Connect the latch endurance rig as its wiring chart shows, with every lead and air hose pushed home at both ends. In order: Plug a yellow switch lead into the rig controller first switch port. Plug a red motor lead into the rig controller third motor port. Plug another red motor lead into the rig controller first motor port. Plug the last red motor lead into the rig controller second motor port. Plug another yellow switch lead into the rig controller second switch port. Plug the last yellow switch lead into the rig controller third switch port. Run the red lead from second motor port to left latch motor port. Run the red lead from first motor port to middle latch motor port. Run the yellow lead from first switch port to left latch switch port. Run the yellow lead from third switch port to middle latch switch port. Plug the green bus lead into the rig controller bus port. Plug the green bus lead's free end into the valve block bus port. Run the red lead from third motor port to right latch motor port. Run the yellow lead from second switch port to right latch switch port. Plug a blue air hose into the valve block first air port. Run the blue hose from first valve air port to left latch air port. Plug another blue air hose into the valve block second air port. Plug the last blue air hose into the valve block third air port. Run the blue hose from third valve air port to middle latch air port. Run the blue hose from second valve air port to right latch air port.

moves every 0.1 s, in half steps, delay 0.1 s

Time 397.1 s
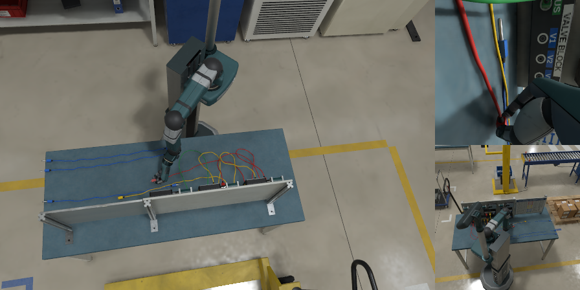C568 R460975379430569482522496402000t512536624i516558625m507544568e489850418

R500448500m500500497
R500466500
Ri505476489m500500497
hold
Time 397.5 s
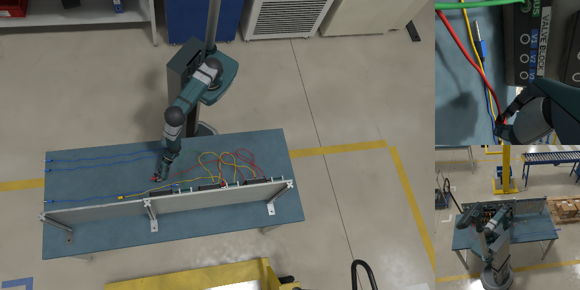C568 R461966378430569482522496402001t515535624i516558625m507544565e489840418

hold
Rt505527488m500501499
hold
hold
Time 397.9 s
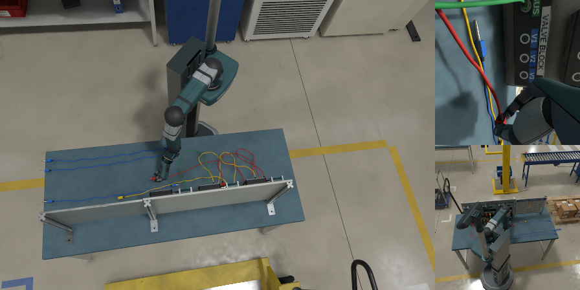C568 R460966378430569482522496402001t516535624i516558625m507544563e489840418

hold
R507482502512488510500
R513464505523476522500t505532485i506471485
R518452508529470528500t505533484i506470484
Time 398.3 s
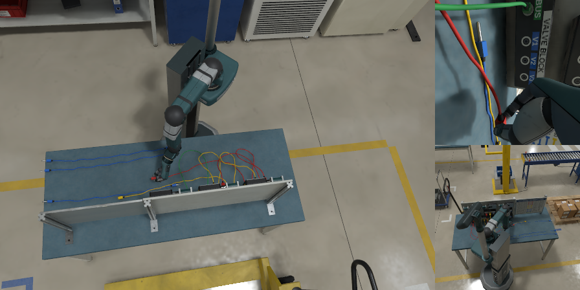C568 R461964379428567482527503404001t516535624i516558625m507545563e490838418

R519444509531466528500
R522434509531466528500
R522424512529464528500t505533483
R523418514529464528500
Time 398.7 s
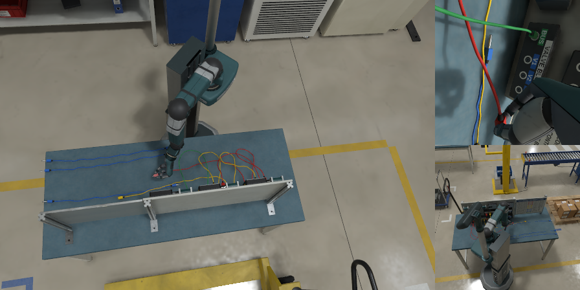C568 R465951380420555476546530417001t516536624i516558625m507545563e494824419

R525414512527464527500
R526412514527462527500
R528414515527462527500
R535422520526460525500
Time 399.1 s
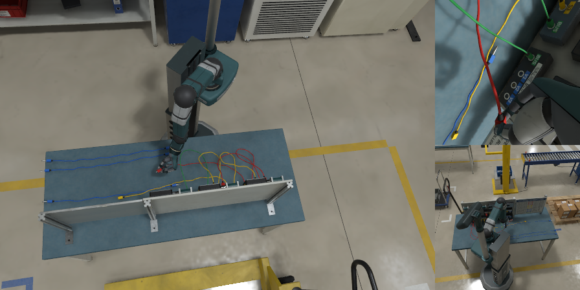C568 R471932383418545463558556440000t516536624i516558625m507545563e500804424

R540432523524460524500
R549446523523458522500
R552460521523456522500
R552480509520456522500
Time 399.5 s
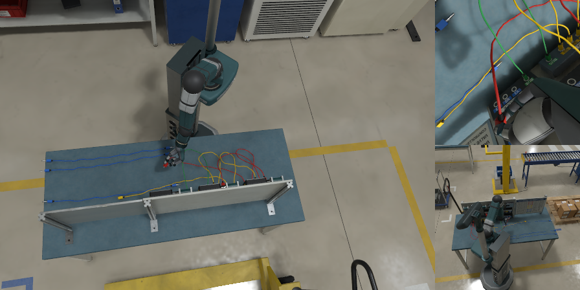C568 R481919387425539447560574470000t516536624i516558625m507545563e509789433

R548498494519456521500
R544518474519454521500
R537532455518454519500
R532542440515460516500
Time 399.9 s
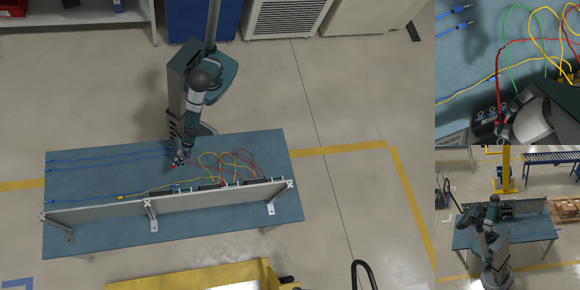C568 R491919383440537429552585501000t516536624i516558625m507545563e514786434

R528542433511468512500
R523536433505480506500
R517530436503488503500
R514526438500494500500
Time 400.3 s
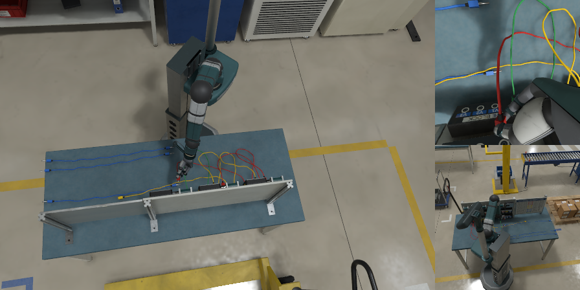C568 R497928369452538421544589516000t516536624i516558625m507545563e517795426

R512524445500496500500
R507516466
R505504487
hold
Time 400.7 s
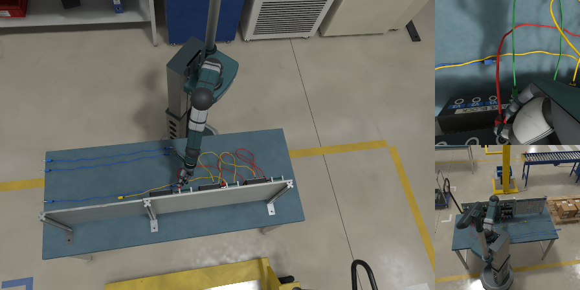C568 R498932360454538420543589518000t516536624i516558625m507545563e518801421

hold
hold
R500500500500500500500
R500500500
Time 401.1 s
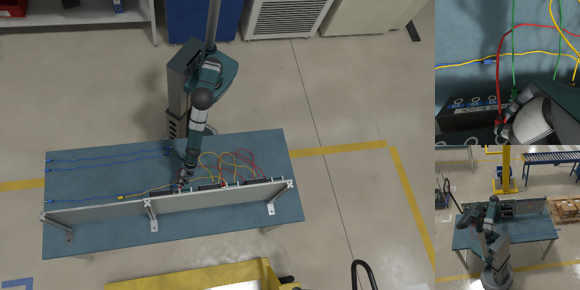C568 R499932360454538420543588518000t516536624i516558625m507545563e518801421

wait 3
Rt504532484i506469483
R501500499
R502500490500498500500
R502500479501496501500
R502500476
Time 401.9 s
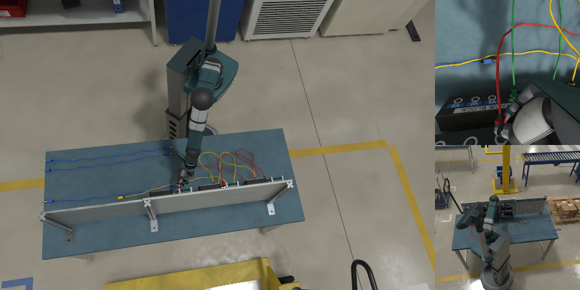C568 R499932359455538420543589518000t516536624i516558625m507545563e518801421

R504500483
R503498489
hold
hold
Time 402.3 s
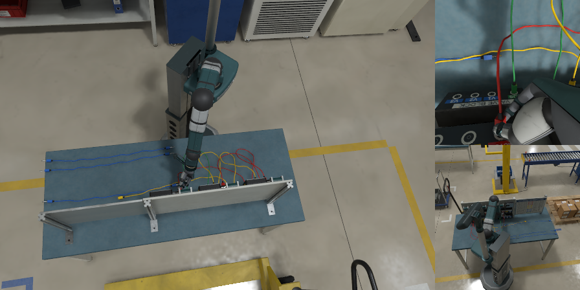C568 R499932356456539419543589519000t518536624i516558625m507545563e519802420

hold
R499496487507496502500
R499494482515492502500
R500494476515492502500
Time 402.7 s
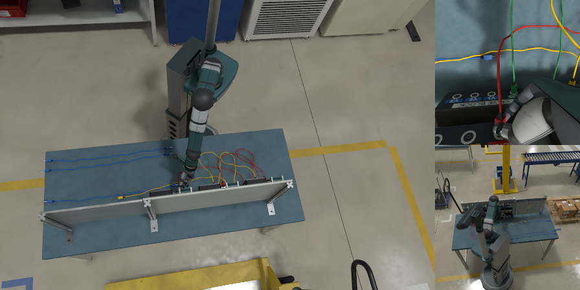C568 R499932356456540420542588521000t518536624i516558625m507545563e519802420

R500496473
R501498475501498501500t499531485
R499500482
hold
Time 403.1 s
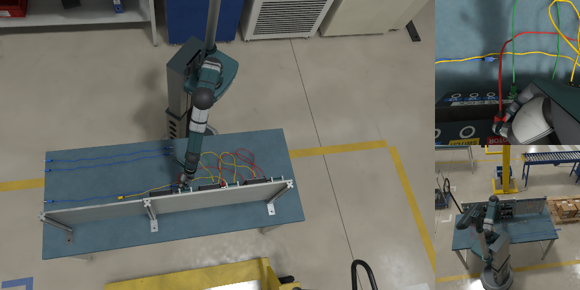C568 R500931354459546421541587529000t521537623i516558625m507545563e519801420

hold
R500500492t497530485i507468482
R500500500t497523490i505475488
R500500500500500500500t499508497i502491497
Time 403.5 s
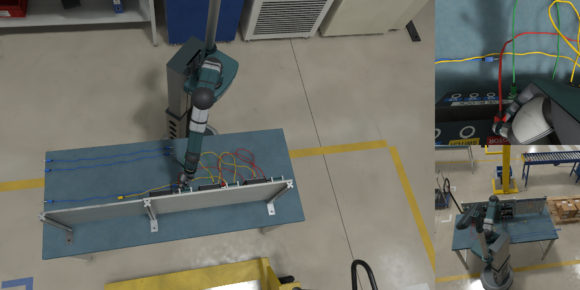C568 R500931354459546421540587529000t520537623i516558625m507545563e519801420

Rt501499500i500501500
Rt501497500i500503500
Rt500496500i499504500
Rt497493500i499506500m500499505
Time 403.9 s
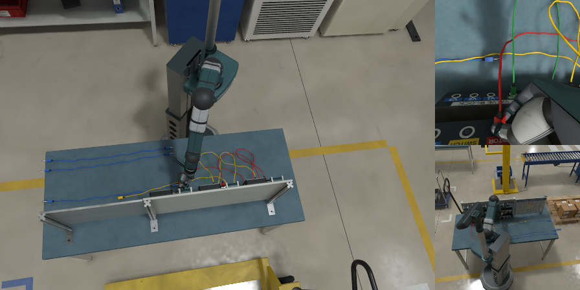C568 R500931354459546421540587529003t521534624i516561625m507545563e519801421

Rt496494501m500499504
Rt496496501i500502500m500499508
hold
Rt497500500m499501504
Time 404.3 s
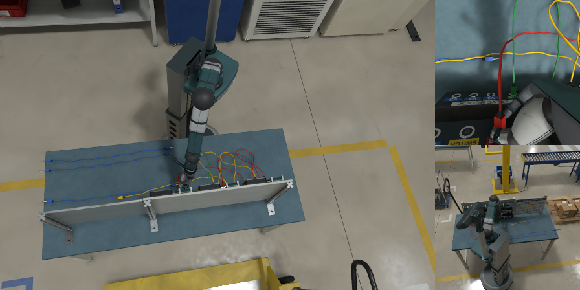C568 R500931354459546421540587529012t518528624i515567625m507543568e519801421

Rm499500502
Rt497500500m500500502
Rt497499500m500500502
R503498503t497499500
R509488524t497499500m500500501
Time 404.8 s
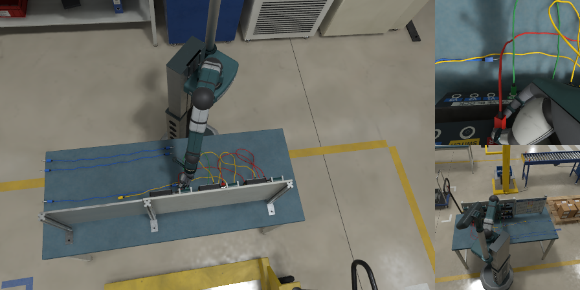C568 R500931354459546421540587529011t516528624i515566625m506543573e519801421

R515474549t499500500m500500501
R510460567496506498500t501505499i500495499m500501500
R494454568492516494500t501502500i500498500m500500501
R463460545488532490500t502507499i501494499m500500499
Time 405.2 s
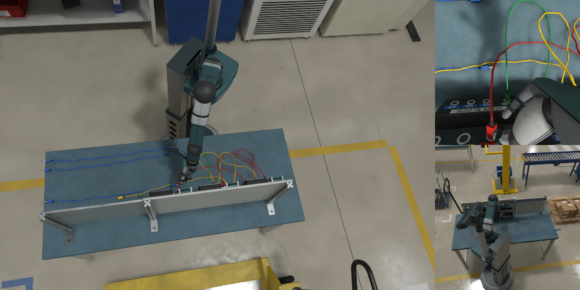C568 R502925365457545421542587526009t514530624i515564625m506544574e520794425

R433474516485542487500t501498500i500502500m500500501
R413494494485546487500t501506499i501494499m500500499
R406508483484546485500t500497501i499502501m500500501
R404522488482548487500
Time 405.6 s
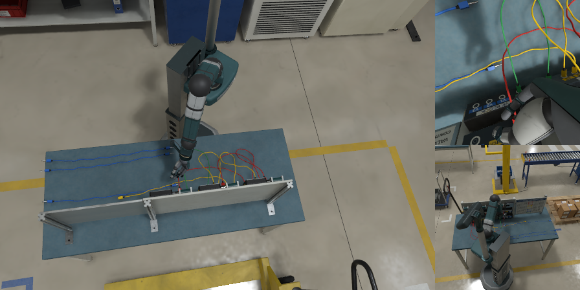C568 R487921368439542432555584502004t516533623i516561624m506543574e515790430

R405530495481546485500
R407538502479546486500
R408544503478546485500
R409548508478546485500
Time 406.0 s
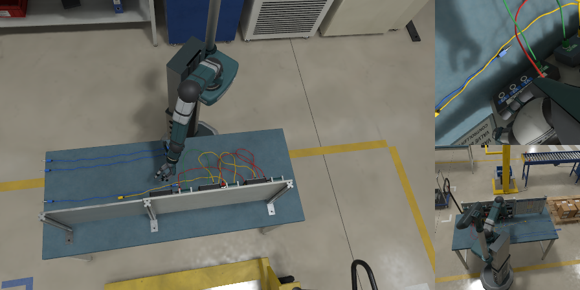C568 R467927368423541450559575471008t515530624i515564625m506543575e505798427

R409548508475546485500
R408546506475544485500
R406548507475544485500
R405548509474542486500
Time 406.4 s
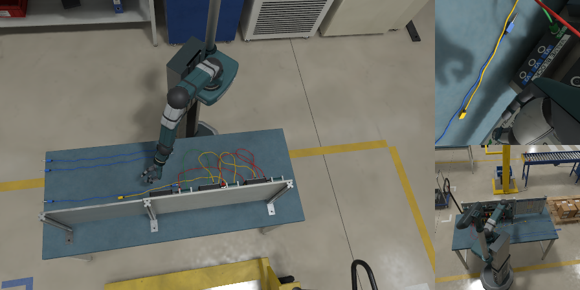C568 R447937370415543470552561440008t515530624i515564626m506543575e493810425

R405548509471542486500
R403548507471542486500
R401550507470542485500
R401550507468540486500
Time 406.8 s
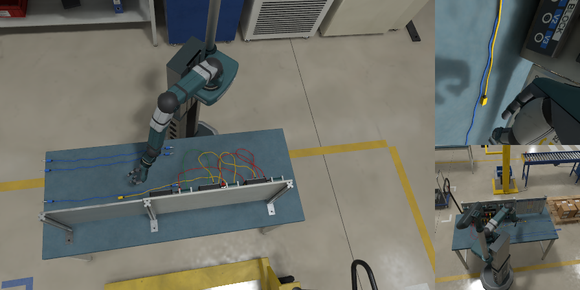C568 R426948372413548488535541416008t515530624i515564626m506543575e482824426

R399550509467538487500
R402550509467538487500
R402550509467536487500
R412544508468530489500
